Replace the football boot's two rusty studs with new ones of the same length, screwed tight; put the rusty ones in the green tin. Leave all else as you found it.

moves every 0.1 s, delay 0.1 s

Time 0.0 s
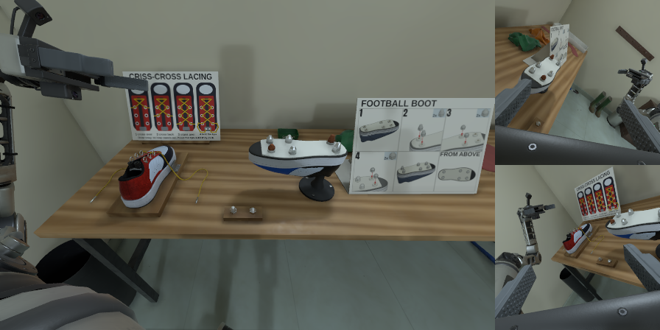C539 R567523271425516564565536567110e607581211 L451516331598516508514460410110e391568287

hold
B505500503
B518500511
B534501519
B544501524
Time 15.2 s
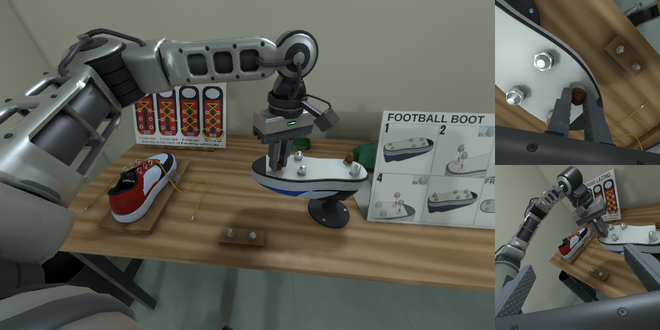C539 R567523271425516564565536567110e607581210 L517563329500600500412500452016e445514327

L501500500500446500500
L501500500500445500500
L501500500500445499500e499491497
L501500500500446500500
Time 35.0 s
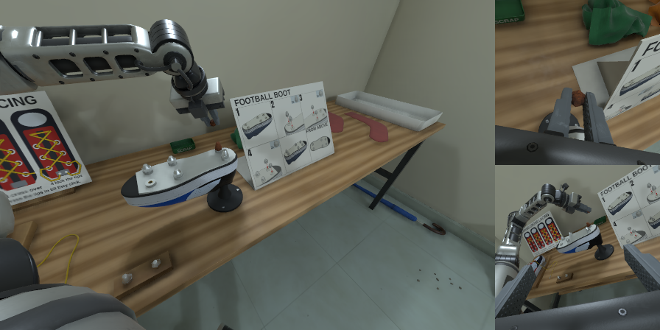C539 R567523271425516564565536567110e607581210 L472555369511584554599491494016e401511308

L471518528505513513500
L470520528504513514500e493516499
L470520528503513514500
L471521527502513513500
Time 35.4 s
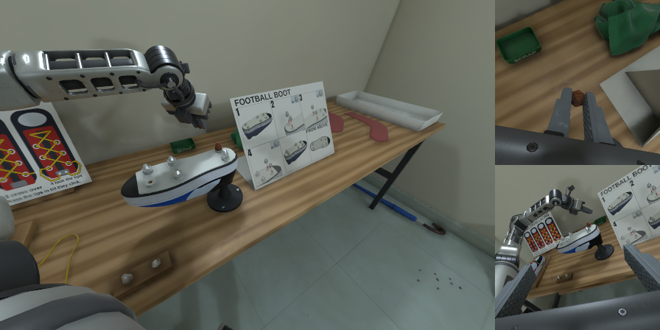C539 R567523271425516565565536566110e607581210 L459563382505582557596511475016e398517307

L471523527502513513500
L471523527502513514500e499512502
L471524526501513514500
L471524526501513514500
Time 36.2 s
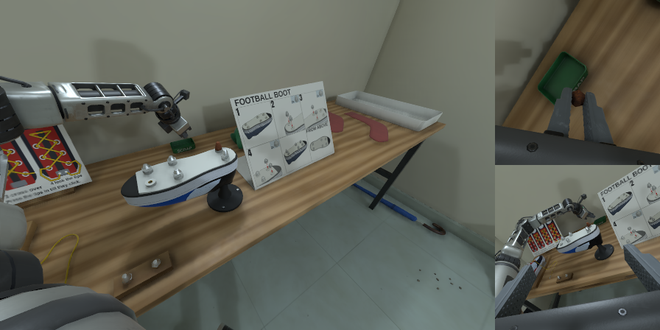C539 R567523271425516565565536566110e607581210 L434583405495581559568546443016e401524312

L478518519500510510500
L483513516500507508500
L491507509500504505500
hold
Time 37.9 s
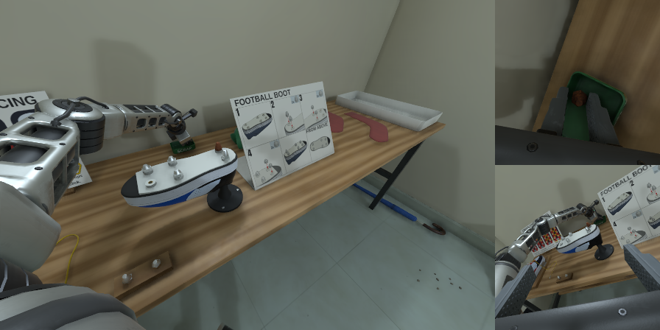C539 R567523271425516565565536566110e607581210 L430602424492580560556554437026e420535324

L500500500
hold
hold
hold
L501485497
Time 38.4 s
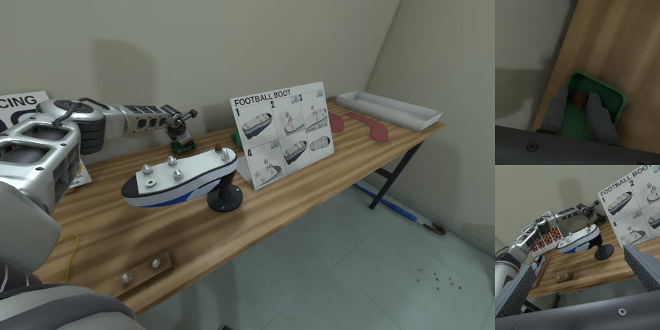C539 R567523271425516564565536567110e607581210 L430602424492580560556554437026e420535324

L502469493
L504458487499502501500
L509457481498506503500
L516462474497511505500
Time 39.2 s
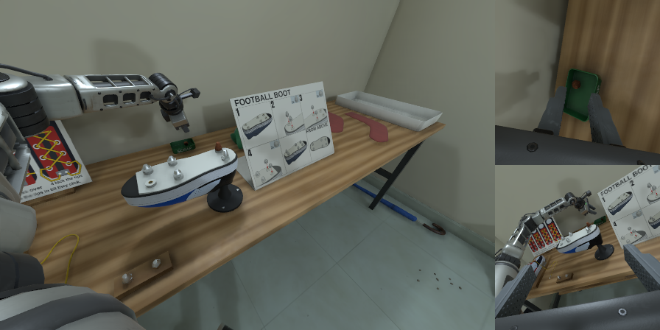C539 R567523271425516564565536567110e607581210 L439576408495582557536555424029e406521315

L525477465494516507500
L525479466493516507500
L525481466492516507500
L526484466490516507500
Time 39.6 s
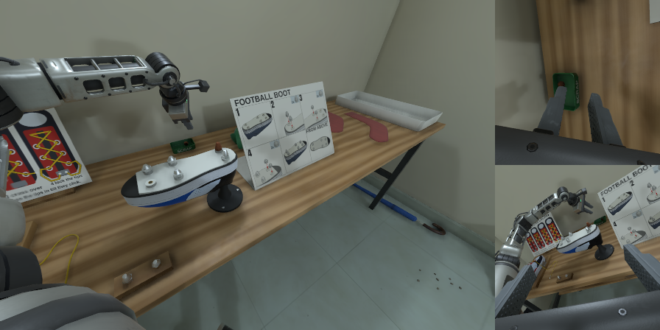C539 R567523271425516564565536567110e607581210 L451564392500587550508550414029e403516311

L525486466490515506500
L524488467489514505500e508487502
L523490467488514505500
L522490468488514505500
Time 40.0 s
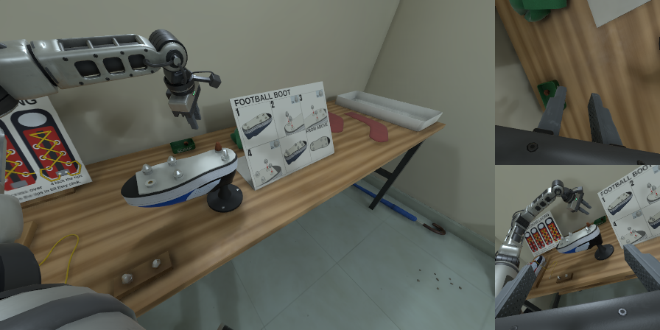C539 R567523271425516564565536567110e607581210 L460559379501592538487538408029e404513312

L522491468488514504500
L522492468488514504500
L522493468487513503500
L521492469488513502500
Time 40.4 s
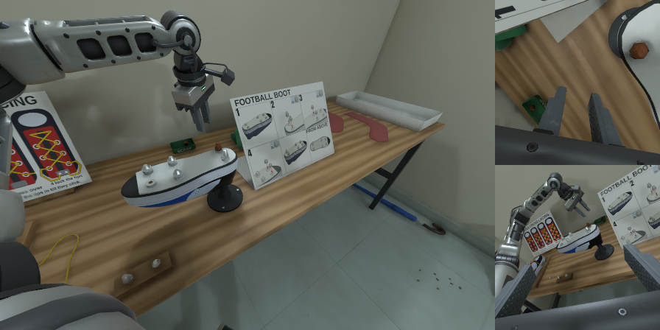C539 R567523271425516564565536567110e607581210 L471554363500598519463518409029e411508314

L520492470488513502500e514490504
L517493474490511501500
L514495480492509500500
L508497489495505500500
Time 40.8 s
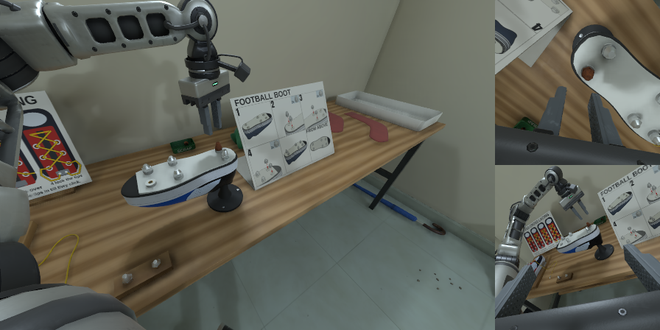C539 R567523271425516564565536567110e607581210 L479551351500600503447503415029e416505316

hold
L500500500
hold
L500501500500503500500
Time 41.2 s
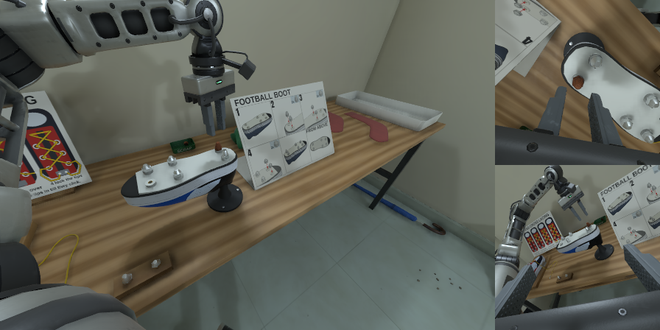C539 R567523271425516564565536567110e607581210 L480551349500600500445500417029e416504316

L500501500500519500500
L500500500500537500500
L500499500500545500500e499503501
L500501500500544500500
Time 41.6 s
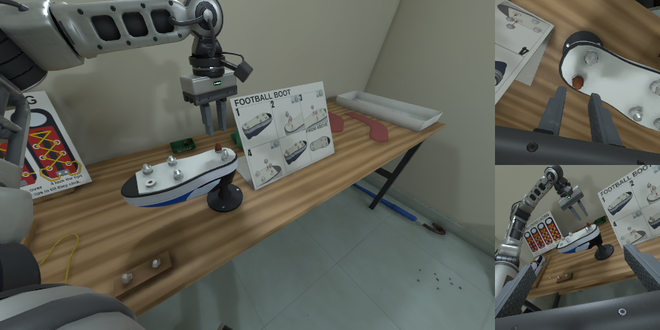C539 R567523271425516564565536567110e607581210 L480551349500600500419500442029e416506317

L500505500500535500500
L499509500500525500500
L499510500500519500500
L500511500500517500500
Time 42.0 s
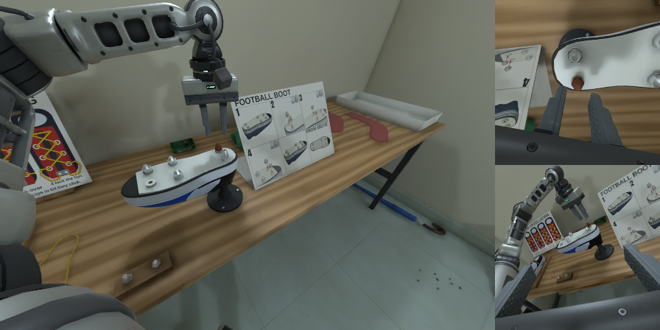C539 R567523271425516564565536567110e607581210 L480553349500600500401500485029e416509317

L500515501500515500500
L500519501500511500500
L500519500500506500500
L500515500e499502500
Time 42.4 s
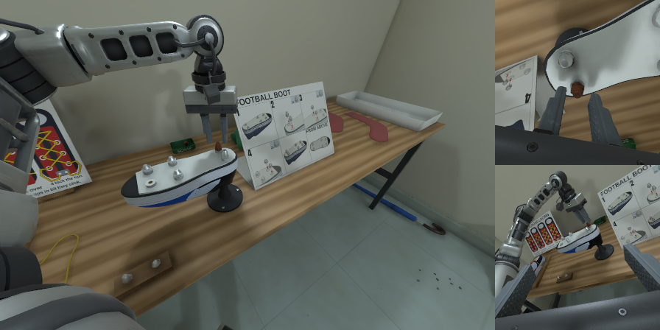C539 R567523271425516564565536567110e607581210 L480559349500600500400500504029e415511318

L500508500
L500502499
hold
L500500500
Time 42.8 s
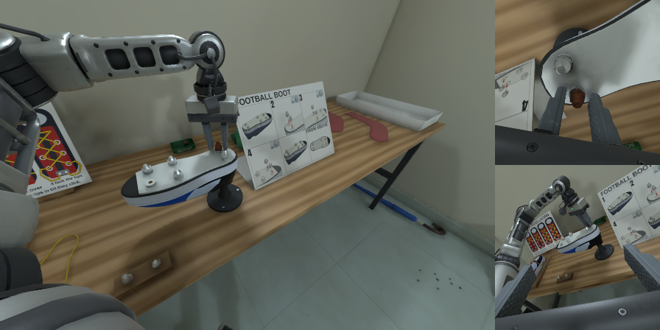C539 R567523271425516564565536567110e607581210 L480563349500600500400500506029e415512318

hold
L500500500500497500500
L500500500500495500471
hold
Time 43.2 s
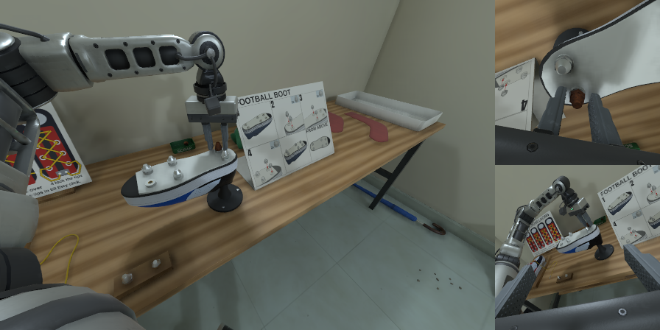C539 R567523271425516564565536567110e607581210 L480563349500600500400500502017e415512318

hold
hold
L500500500500498500500
L500500500500488500500
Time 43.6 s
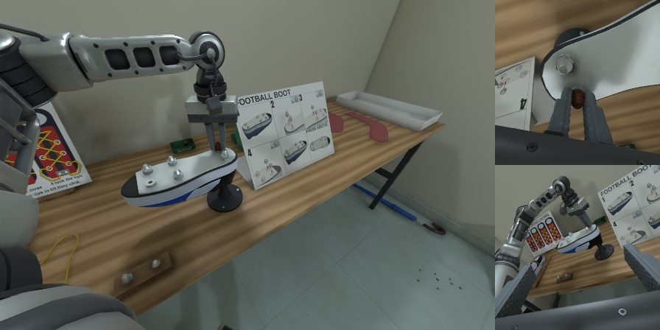C539 R567523271425516564565536567110e607581210 L480563349500600500400500500016e415512318

L500500500500477500500
L500500500500463500500
L500500500500453500500e501495499
L500500500500448500500
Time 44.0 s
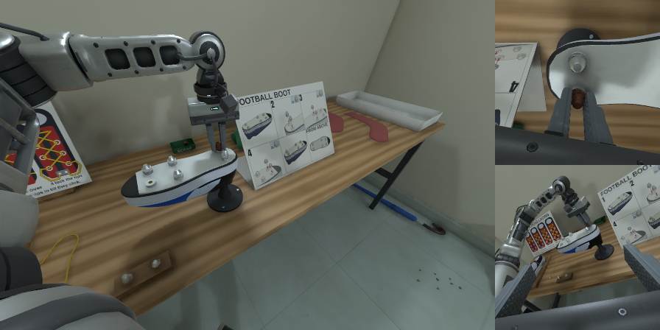C539 R567523271425516564565536567110e607581210 L480563349500600500412500452016e415511318

L500500500500447500500
L500500501500448500500e501494498
L500500501500448500500
L500500501500447500500
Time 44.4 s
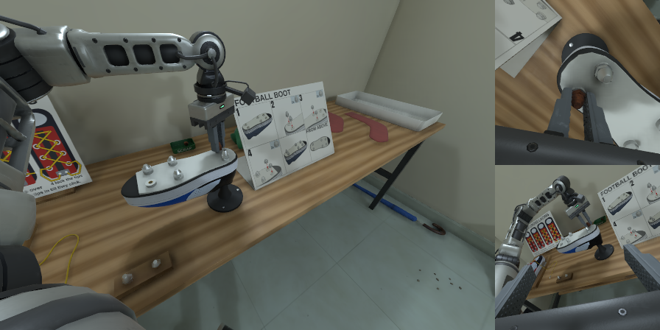C539 R567523271425516565565536567110e607581211 L480563349500600500471500404016e415508317

L500500501500447500500
L500500501500448500500e501493498
L500500501500448500500
L500500501500448500500
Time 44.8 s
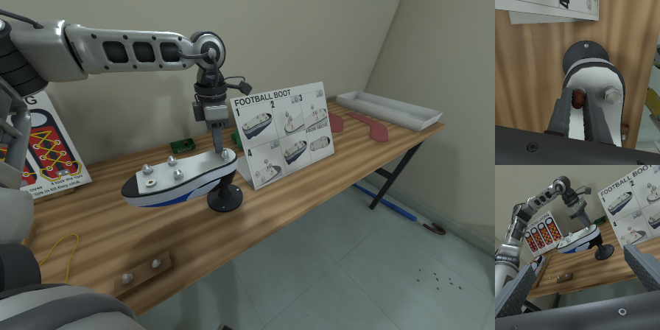C539 R567523271425516564565536567110e607582210 L480563349500600500537500407016e416507317

L500500501500447500500
L500500501501447500500e501492497
L500500501501448500500
L500500501500448500500
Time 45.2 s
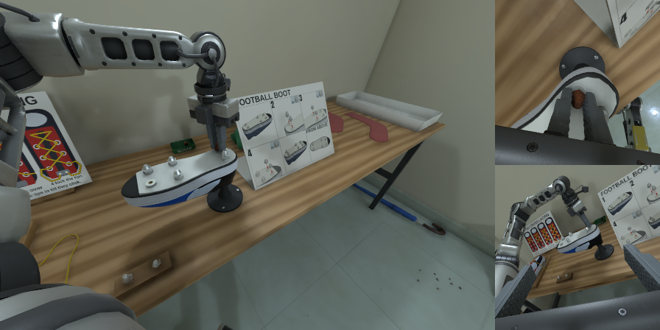C539 R567523271425516565565536567110e607582210 L480563349500600500595500469016e416504316

L500500501500447500500
L500500501501447500500
L500500501501448500500
L500500501500448500500
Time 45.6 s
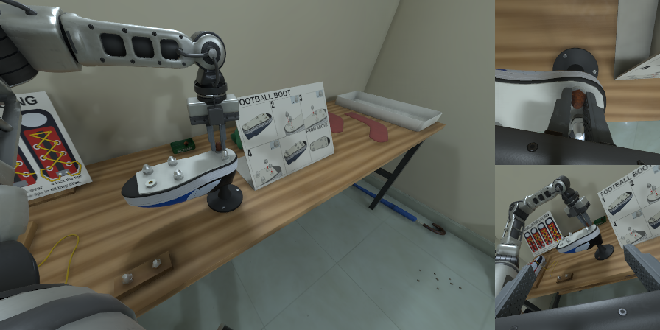C539 R567523271425516564565536567110e607582210 L480563349500600500589500545016e417502315

L500500501500448500500e499503501
L500500501501447500500
L500500501501447500500
L500500501500448500500
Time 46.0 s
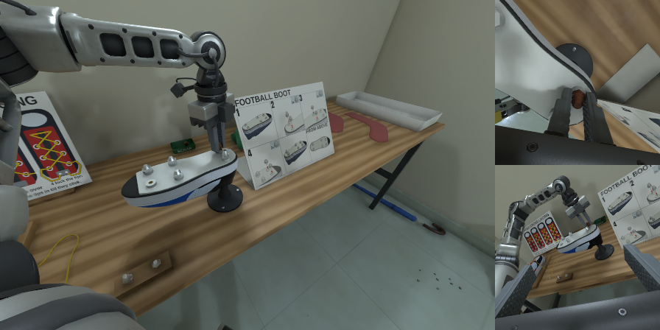C539 R567523271425516564565536567110e607582210 L480563349500600500541500591016e417503315

L500500501500451500500
L500500501500469500500
hold
hold
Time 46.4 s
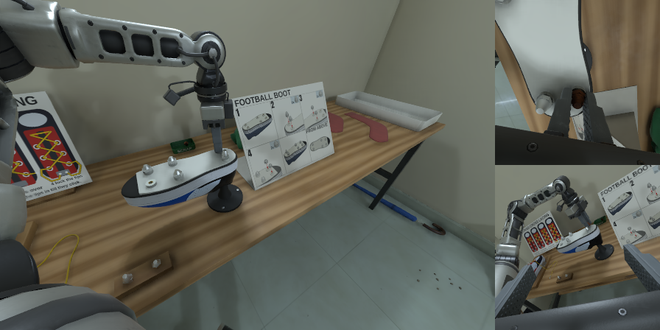C539 R567523271425516564565536567110e607582210 L480563349500600500486500599016e417501315

L500500501501500500500
hold
hold
L500500501500501500510
hold
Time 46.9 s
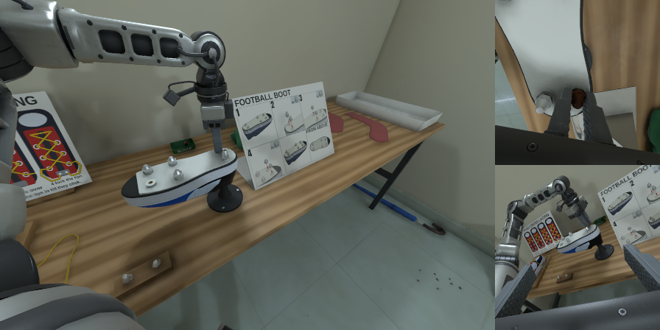C539 R567523271425516564565536567110e607582210 L480563349500600500486500599016e417501315

L500500500
hold
L500500500500504500500
L500500500500522500500
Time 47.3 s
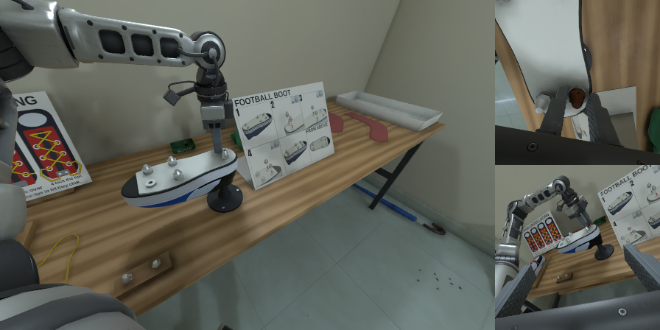C539 R567523271425516564565536567110e607582210 L480563349500600500487500599026e417501315

L500500500500542500500
L500500500500552500500
L500500500500554500500
L500500500500555500500
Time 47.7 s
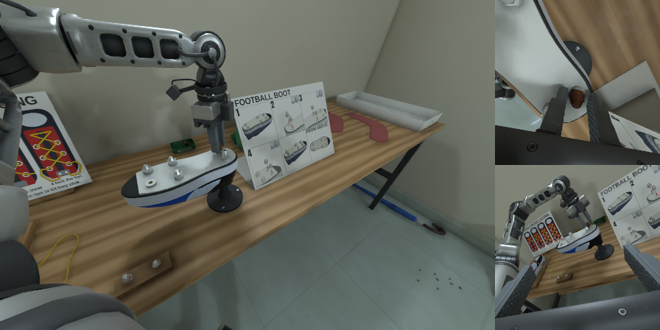C539 R567523271425516564565536567110e607582210 L480563349500600500537500593026e416504315

L500500500500555500500e499504501
L500501500500554500500
L500500500501554500500
L500500500501554500500
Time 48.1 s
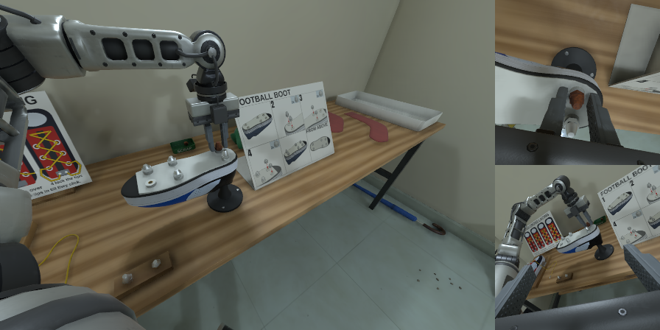C539 R567523271425516564565536567110e607581210 L480563349500600500596500528026e416507317

L500500500500554500500e499504501
L500500500500554500500
L500500500500555500500
L500500500500555500500
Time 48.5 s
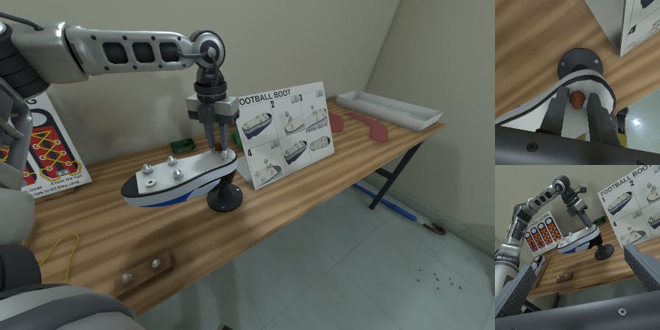C539 R567523271425516564565536567110e607581210 L480563349500600500587500450026e415509317

L500500500500554500500e500503501
L500500500500554500500
L500500500500554500500
L500500500500554500500
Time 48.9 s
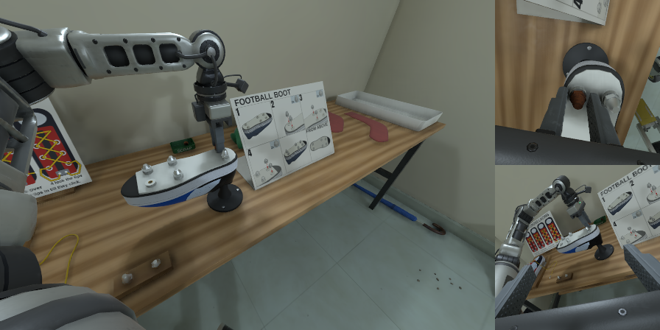C539 R567523271425516564565536567110e607581210 L480563349500600500534500406026e415510318

L500500500500555500500e500502501
L500500500500555500500
L500500500500554500500
L499501500500554500500
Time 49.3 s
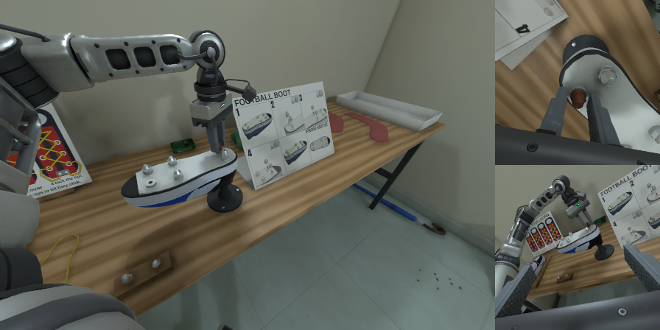C539 R567523271425516564565536567110e607582210 L480563349500600500455500411026e415512318

L500500500500554500500e499502500
L500500500500554500500
L500500500500555500500
L500501500500555500500
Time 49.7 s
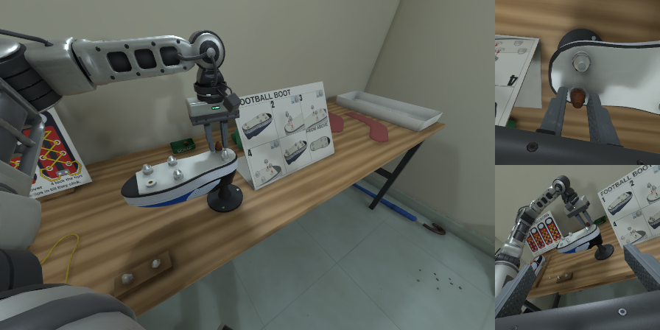C539 R567523271425516564565536567110e607581210 L480563349500600500402500480026e415515319

L500500500500551500500e500501500
L500499500500532500500
hold
hold
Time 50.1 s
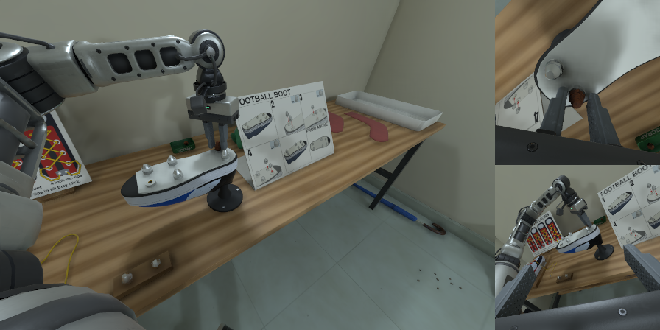C539 R567522271425516564565536567110e607581210 L480562349500600500407500537026e415515319

L500501500500500500474
hold
hold
hold
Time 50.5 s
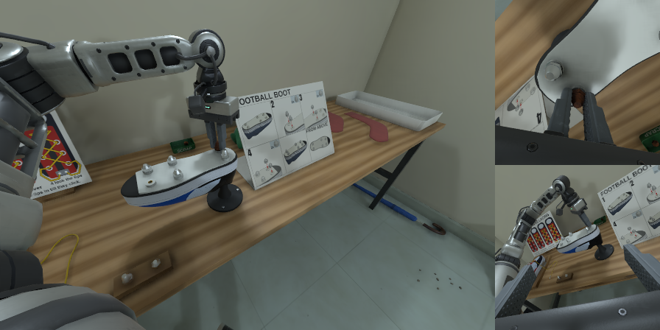C539 R567522271425516565565536567110e607581210 L480563349500600500407500538016e415515319

L500501500500496500500
L500501500500477500500
L500501500500458500500
L500501500500448500500
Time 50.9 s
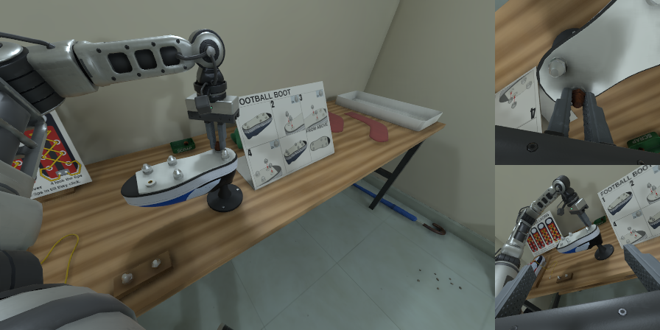C539 R567522271425516564565536567110e607581210 L480563349500600500400500507016e415515319

L500501500500446500500e500495499
L500501500500445500500
L500501500500445500500
L500501500500446500500
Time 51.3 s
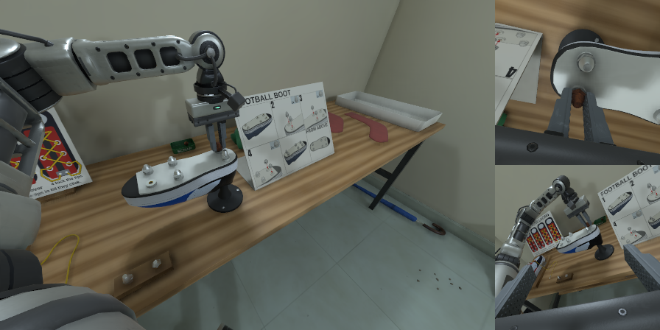C539 R567523271425516565565536567110e607582210 L480563349500600500420500440016e415514319

L500501500500446500500e501494498
L501501500500445500500
L501501500500445500500
L501501500500446500500
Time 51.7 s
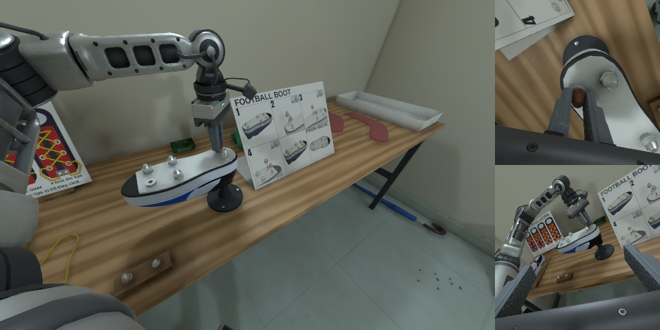C539 R567522271425516564565536567110e607581211 L480562349500600500498500400016e415511318

L501501501500446500500e500494498
L501501501500446500500
L501501501500445500500
L501501501500445500500
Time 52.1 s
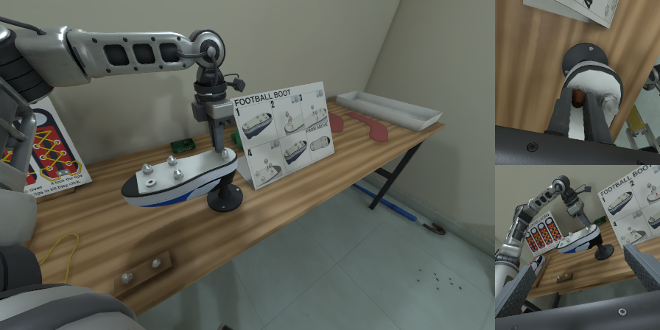C539 R567522271425516565565536567110e607581211 L480562349500600500570500429016e415509317

L501501501500446500500e501493498
L500501501500446500500
L500501501501445500500
L500501501500445500500
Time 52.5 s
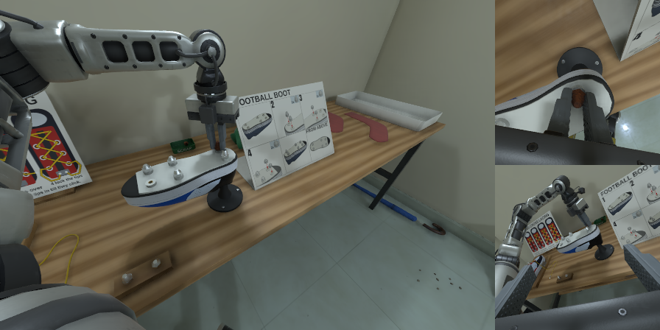C539 R567523271425516565565536567110e607581211 L480563349500600500600500501016e415507317

L500501501500446499500e502493498
L500501501501446500500
L500501501500445500500
L500501501500445500500
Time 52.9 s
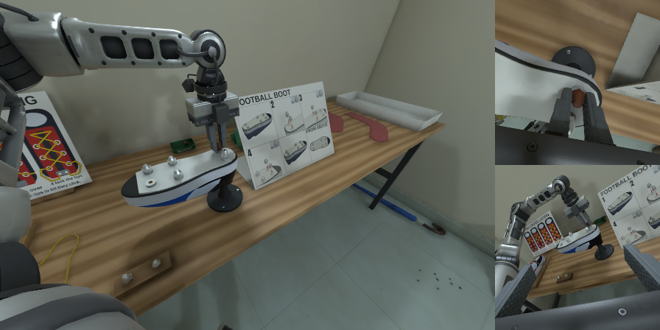C539 R567523271425516565565536567110e607581211 L480562349500600500568500573016e416505316

L499501501500446500500
L499501501500446500500e501492497
L499501501500449500500
L499501501501468500500
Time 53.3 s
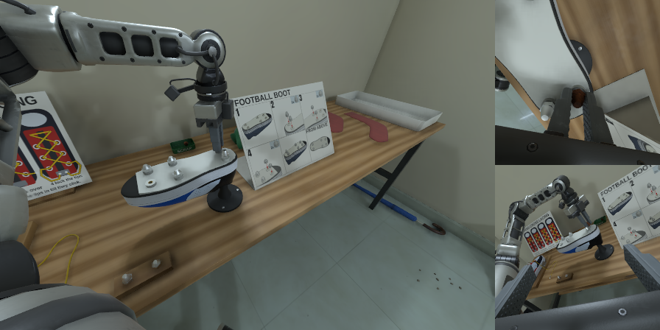C539 R567523271425516564565536567110e607582210 L480563349500600500505500600016e417503315

L499501501500488500500
hold
hold
L499501501501500500510
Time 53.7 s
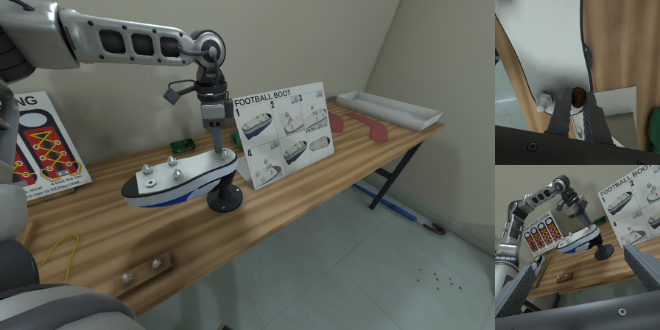C539 R567523271425516564565536567110e607582210 L480563349500600499486501599016e417502315

hold
hold
hold
L500499499500504500500
